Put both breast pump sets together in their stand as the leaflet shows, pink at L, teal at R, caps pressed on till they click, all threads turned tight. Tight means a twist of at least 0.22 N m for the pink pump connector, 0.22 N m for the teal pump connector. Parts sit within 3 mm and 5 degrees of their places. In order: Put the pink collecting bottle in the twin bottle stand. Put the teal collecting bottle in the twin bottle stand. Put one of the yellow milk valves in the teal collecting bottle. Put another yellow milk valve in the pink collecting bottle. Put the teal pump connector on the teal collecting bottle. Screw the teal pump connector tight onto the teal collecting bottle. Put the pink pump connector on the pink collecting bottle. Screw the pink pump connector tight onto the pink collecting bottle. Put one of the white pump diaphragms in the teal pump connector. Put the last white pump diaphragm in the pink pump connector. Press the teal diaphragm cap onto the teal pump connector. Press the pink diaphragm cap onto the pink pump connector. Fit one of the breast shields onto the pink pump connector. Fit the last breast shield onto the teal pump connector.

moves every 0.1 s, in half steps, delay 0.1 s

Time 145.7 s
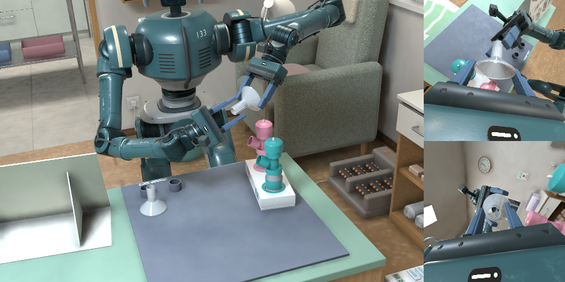C527 R512648596587462532546585473044e408686626 L517650602448573457436500577079e591609687

hold
R487506494
R467514486500500502500 L500500500500498500500
R441524471496506516500 L494506499502488500500
R424528461492512533540 L488514499502476498500
R428524459488516549540 L482520498504460497500e477448491
R442520463485518557540 L484522498506448497500
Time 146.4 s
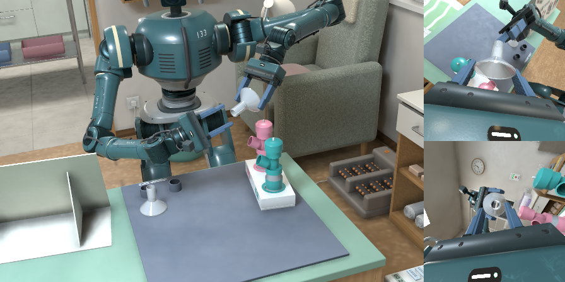C527 R501653590592474529534589469046e396684625 L515651602452574453430500571079e590607686

R448520464484520563540 L486522500506440497500e463446471
R450522464484522565540 L488522501506434497500e468478452
R450520466484522565500 L490520499508430497500e461486437
R446520465484524569500e460406479 L492520499510424499500e442472431
R437522458480528578500 L490524503510414501500e417460421
